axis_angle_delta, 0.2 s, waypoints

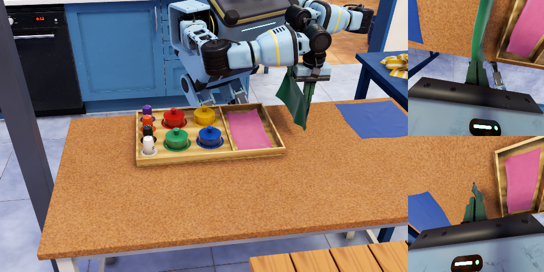R 551 -94 174, 0 0 -100, -48 -88 0, 2. L 373 -1 175, 1 -1 -100, -48 -88 0, 2. Base. Camera 1352 -1040 838, -69 46 -57, 55 83 0

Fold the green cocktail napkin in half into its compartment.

right position: 0.0 -0.1 0.0; rotation: 0.49 -0.87 0.10 0.1; gripper: 0.3
left position: 0.0 -0.1 0.0; rotation: 0.86 0.49 0.14 0.1; gripper: 0.3
base: -1.4 -3.2 -0.1
